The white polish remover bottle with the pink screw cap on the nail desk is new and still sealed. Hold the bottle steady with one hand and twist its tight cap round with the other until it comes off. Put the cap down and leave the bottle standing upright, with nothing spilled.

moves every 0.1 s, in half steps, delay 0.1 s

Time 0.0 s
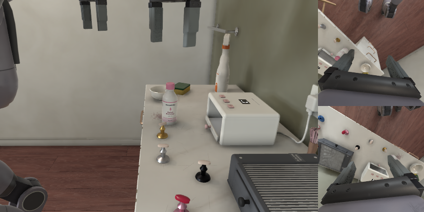C522 R507518381500600500436500577094e471468319 L448515450501600500436501577094e386472486

hold
R500506500 L500506500
R500518500e500518500 L500518500e500518500
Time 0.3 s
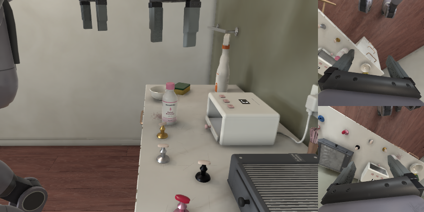C522 R507518381500600500436500577094e471468319 L448516450501600500436501577094e386473487

R500536500e500536500 L500536500e500536500
R500548500e500546500 L500548500e501546502
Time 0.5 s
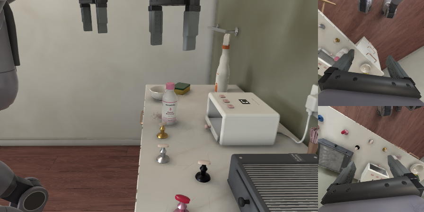C522 R507521381500600500436500577094e471470319 L448518450501600500436501577094e386474487

R500552500e502546499 L500552500e501546502
R500546500e500544500 L500546500e501542502
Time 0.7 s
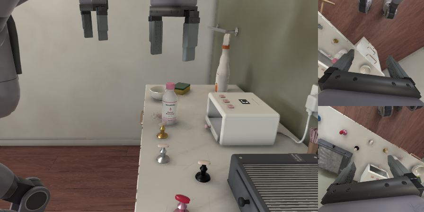C522 R507526381500600500436500577094e471475319 L448524450501600500436501577094e386479487

R500542500e500542500 L500542500e500542500
R500538500e500540500 L500538500e500542500
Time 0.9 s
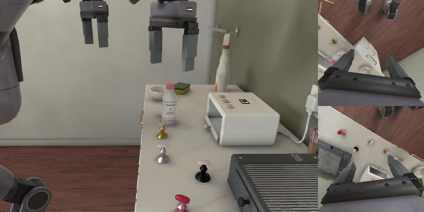C522 R507532381500600500436500577094e471479319 L448529450501600500436501577094e386484487

R500530500e498538501 L500530500e499536498
R500516500e498526501 L500518500e499524496
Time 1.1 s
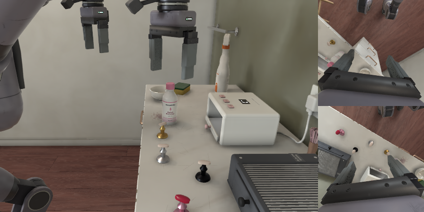C522 R506536381500600500436500577094e471484319 L448533450501600500436501577094e386488487

R500504500 L500504500
hold
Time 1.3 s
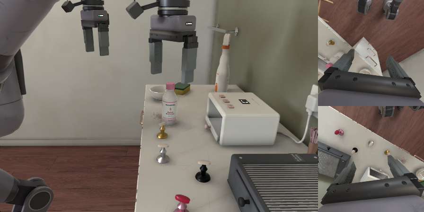C522 R507537381500600500436500577094e471487319 L448534450501600500436501577094e386491487

hold
hold
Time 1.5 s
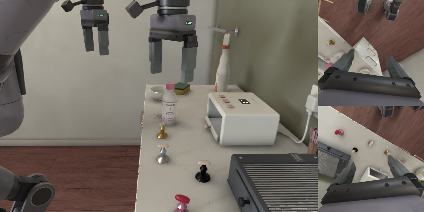C522 R507537381500600500436500577094e471487319 L448534450501600500436501577094e386491486

R501502502500508500466 L504504499493492498500
R499500503500520500500 L509508494484482498500
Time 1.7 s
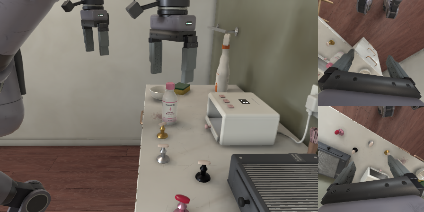C522 R507537381500600500437500577094e471487319 L448534450501600500436501576094e386491486

R498500507500532500500 L516514492474472495500
R497502510500540500500 L521518487467466494500
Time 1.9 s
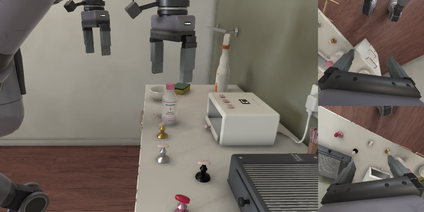C522 R506537382500600500444500583094e471487320 L449535449503600492430507571094e386492488

R496502512500544500500 L527524487465462494500
R497502514500544500500 L535530486465460494500
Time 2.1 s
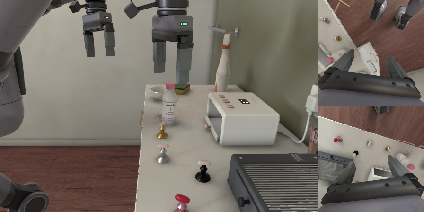C522 R506537383500600500458500591094e470485321 L451537448507598480421517559094e385495491

R496502517500544500500 L541534484465460492500
R495504519500544500500 L545538484465462492500
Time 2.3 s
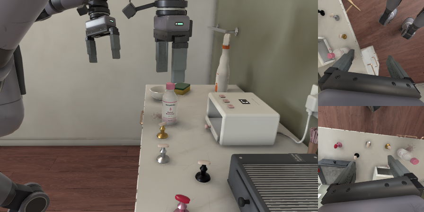C522 R506537385500600500473500596094e470484322 L456541446513594469414526544094e385499494

R494502522500542500500 L546538486465462492500
R492502524500542500500e502492521 L546538486465462492500
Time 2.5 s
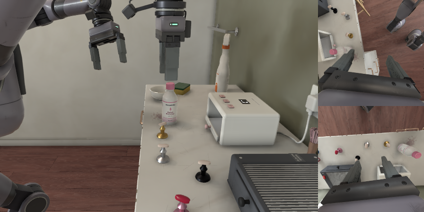C522 R505537387500600500489500599060e469482324 L460545445520589460410533527094e385504497

R494502528500544500500e508500520 L546536486465462492500
R493504531500544500500e512504519 L549536487465462494500
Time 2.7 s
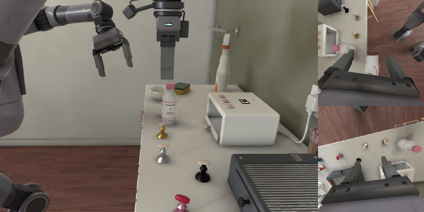C522 R504538390500600500505500600060e469481326 L466549443529582451408538509094e385509499

R493504531500544500500e516510518 L549536487465462494500
R491504532500544500500e516512518 L548536490465462492500
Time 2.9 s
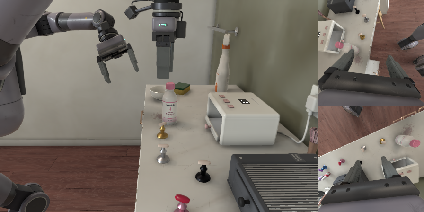C522 R504538393500600500522500598060e470481329 L471552442538575446409540491094e385514501

R491504532502544499500e513508521 L548536490465460492500e497538508
R491504532502544499500e513506521 L548534492465460492500e501532504
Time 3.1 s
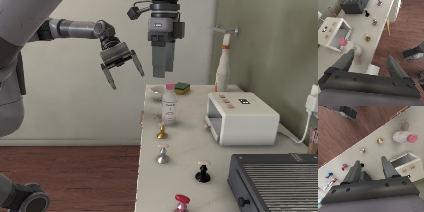C522 R503538396500600499537501593060e472483331 L476556441548566443412539473094e384519502

R492502529500544500500e511504522 L548534490465462492500
R494504528501544502500e512506519 L548536492465462492500
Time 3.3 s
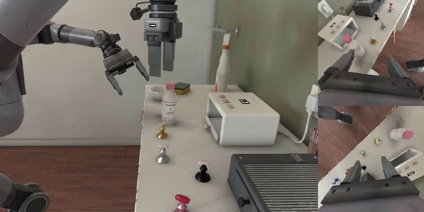C522 R502539400500600500552500585060e473483333 L481560440558557442419537455094e385523502

R494504524500544500500e510508515 L549536494467460492500
R495502521500544500500e510510513 L549534494465460494500
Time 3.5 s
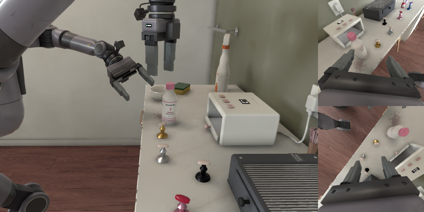C522 R501539403500600500565500576060e474484335 L486564439567548444427532440094e385526502

R497502519500544500500e505504513 L545530493465462492500
R497502514500544500500e506504510 L539526495465462492500e546434441
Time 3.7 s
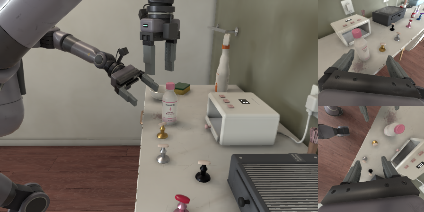C522 R501539405500600500577500564060e476485337 L492568438576540449437524426094e388527499

R496500512500544500500e507508506 L532518500465462492500e546444437
R497502510500542500500 L529512508467460494500e532476451
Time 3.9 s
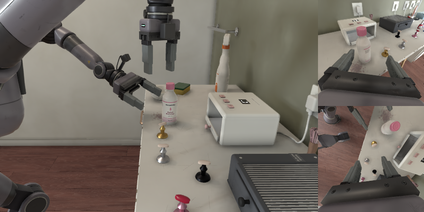C522 R500539406500600500586500551060e476485339 L495571437583531455448515416094e393520494

R498502507500534500500 L520510507472466494500e521504470
R500500504502524499500 L512506504481476497500e509518490
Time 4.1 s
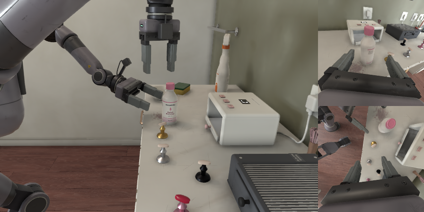C522 R500540408500600500594500535060e476485340 L499572439591523466464504407094e398518487

R499500503500514500500 L504504500490488497500e504518499
R498500501
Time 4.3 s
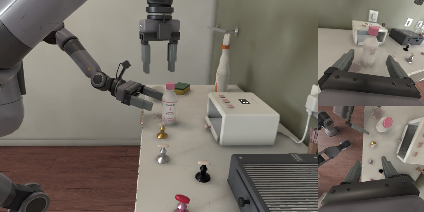C522 R500540408500600500595500530060e476485340 L499572439593521469468500405094e398520487

R500500500500500500500
hold
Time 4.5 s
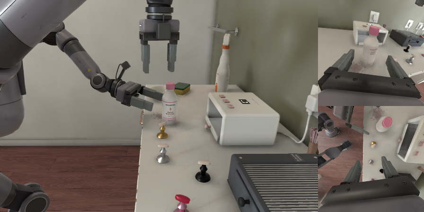C522 R500540408500600500596500529060e476485340 L499573439593521470469500405094e398521487

hold
hold
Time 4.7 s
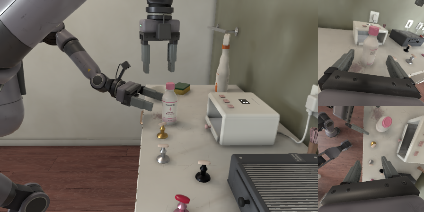C522 R500540408500600500596500529060e476485340 L499573439593521469469500405094e398521487

L508502499500500500482
L520504496
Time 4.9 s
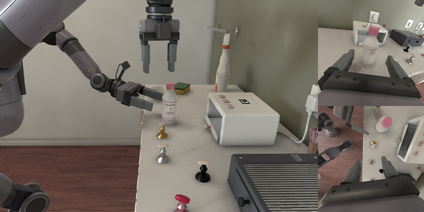C522 R500540408500600500596500529060e476485340 L500573439593521470469500405094e398521486

L536508492
L545510489
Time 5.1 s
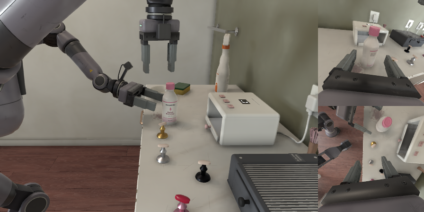C522 R500540408500600500596500529060e476485340 L502573438593521469469500405076e399522486

Re501500502 L552512484e517550472
L550510485e516554470
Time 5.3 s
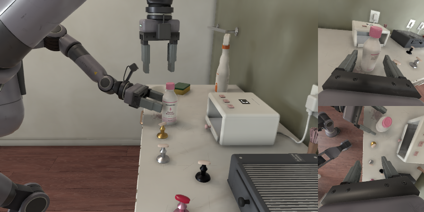C522 R500540408500600500596500529060e476485340 L509575436593521469469500405076e402529481

L539510489
L523506493
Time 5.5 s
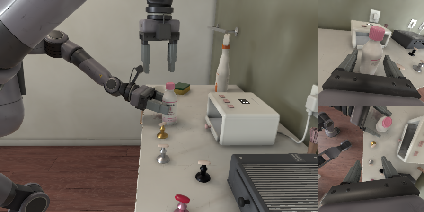C522 R500540408500600500596500529060e476485340 L513575435593521469469500405076e402532480

L509502496
hold
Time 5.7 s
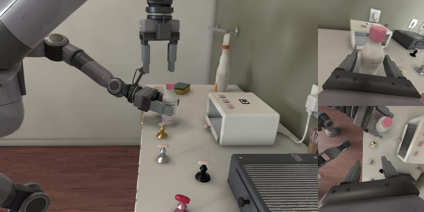C522 R500540408500600500596500529060e476485340 L515576435593521469469500405076e403534477

hold
L500500500500500500469
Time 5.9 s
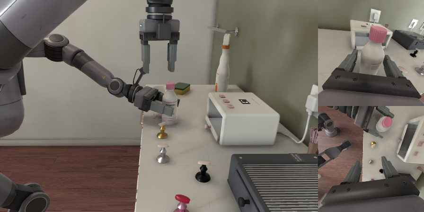C522 R500540408500600500596500529060e476485340 L515576435593521469469500405076e404535477

hold
L502500499
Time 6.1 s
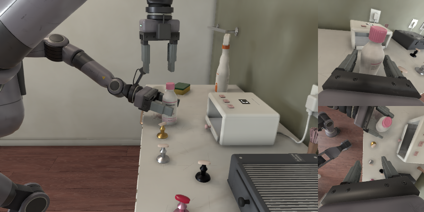C522 R500540408500600500596500529060e476485340 L515576435593521469469500405076e404535477

hold
hold
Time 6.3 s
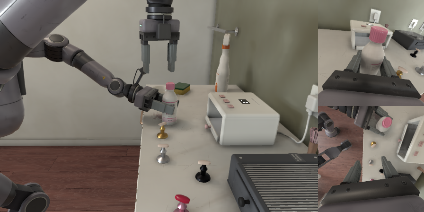C522 R500540408500600500596500529060e476485340 L515576435593521469469500405051e404535477

hold
hold
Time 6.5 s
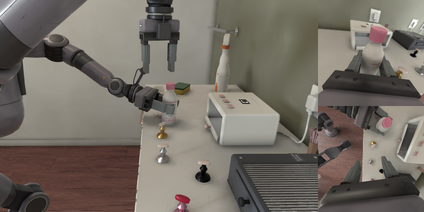C522 R500540408500600500596500529060e476485340 L515576434593521469469500405050e404535477

L500500500500500500494
hold
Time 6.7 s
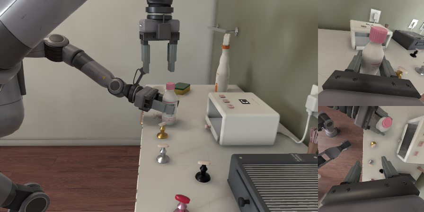C522 R500540408500600500596500529060e476485340 L515576435593521469469500405049e404535477

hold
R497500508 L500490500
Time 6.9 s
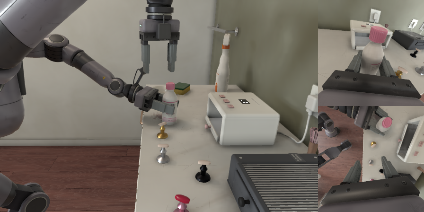C522 R500540408500600500596500529060e476485340 L515576434593521469469500405049e404535477

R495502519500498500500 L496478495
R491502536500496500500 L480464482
